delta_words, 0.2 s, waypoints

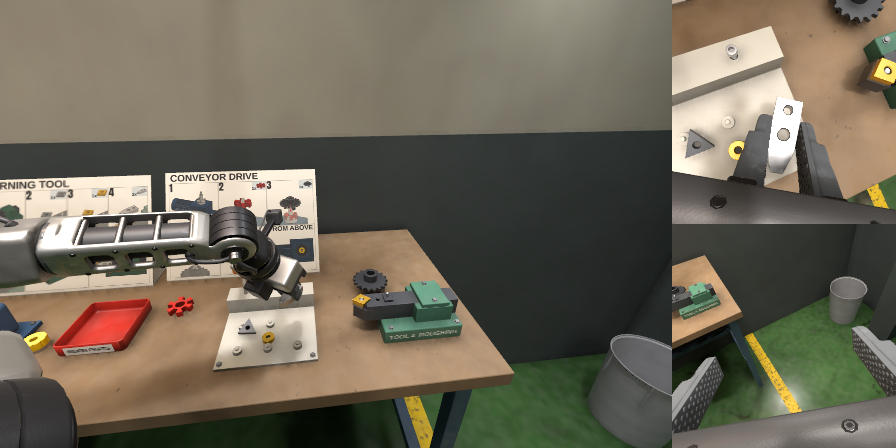R 340 69 -187, 32 47 82, 95 -12 -30, 110. L -90 363 440, 23 85 47, 89 1 -45, 22. Base. Head 36 26. Camera 495, 0 44 90, 100 0 0

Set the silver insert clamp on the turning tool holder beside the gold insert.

R right 0 L right 52 up 1 away 14 cw 16 tipright 1 close 10 B500500500
